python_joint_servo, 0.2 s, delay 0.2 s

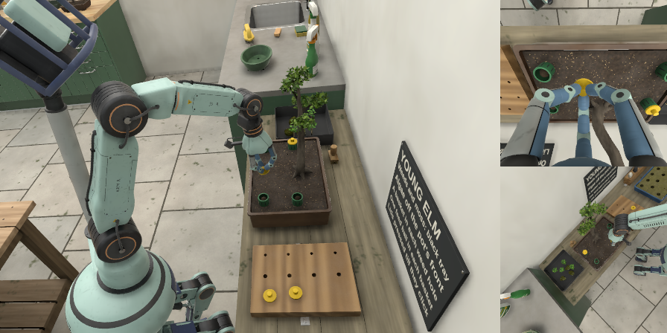R joints -6 7 100 -5 57 -21, 455 27 167, 8 -5 -100, 87 48 4, 7, tips 0 -13 146, 10 6 145, -9 5 145. Torso joints 160. Base. Camera 118 -694 911, 28 68 -68, 87 -47 -12
arm.servo_j([-0.096, 0.123, 1.752, -0.095, 0.999, -0.361])
arm.gripper.move(0.007)
arm.move_thumb(0.000, -0.013, 0.146)
arm.move_index(0.010, 0.006, 0.145)
arm.move_middle(-0.009, 0.005, 0.145)
torso.move(0.160)
base.move(0.000, 0.000, 0.000)

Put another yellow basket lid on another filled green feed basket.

arm.servo_j([-0.301, 0.299, 1.483, -0.174, 1.085, -0.134])
arm.gripper.move(0.000)
arm.move_thumb(0.000, 0.003, 0.137)
arm.move_index(-0.005, -0.006, 0.134)
arm.move_middle(0.007, -0.006, 0.133)
